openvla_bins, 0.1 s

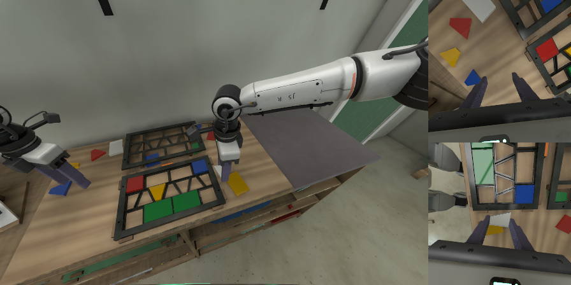R 31 95 492, 0 70 72, -14 -71 69, 53. L -450 127 459, 1 70 72, 99 11 -12, 69. Base. Head 0 46. Camera 501, 0 -70 -72

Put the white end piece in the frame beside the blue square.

117 130 130 128 122 121 77 109 129 130 128 114 114 138 128 128 128 128 128
